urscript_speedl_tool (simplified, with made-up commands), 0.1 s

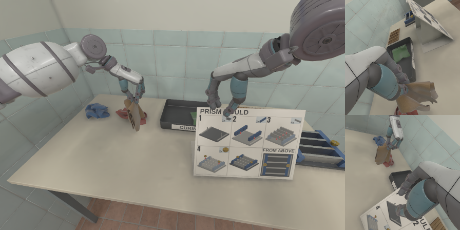R 147 247 331, 0 100 0, -55 0 83, 24, tips 21 35 154, 30 80 155, 6 80 155. L -177 357 543, 0 100 1, -98 0 -20, 0, tips 21 -47 153, 33 -62 155, 5 -60 153. Base. Head 6 40. Camera 589, 0 64 77, 100 0 0

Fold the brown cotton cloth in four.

right: speedl(in_tool([0.000, 0.000, 0.000, 0.00, 0.00, 0.00]), a=5)
right: rq_move(202)
right: set_thumb([0.000, 0.000, 0.000])
right: set_index([0.000, 0.000, 0.000])
right: set_middle([0.000, 0.000, 0.000])
left: speedl(in_tool([0.024, 0.166, 0.021, -0.01, -0.01, -0.18]), a=5)
left: rq_move(255)
left: set_thumb([0.000, 0.000, 0.000])
left: set_index([0.000, 0.000, 0.000])
left: set_middle([0.000, 0.000, 0.000])
set_base([0.000, 0.000, 0.00])
set_head([0.00, 0.00])
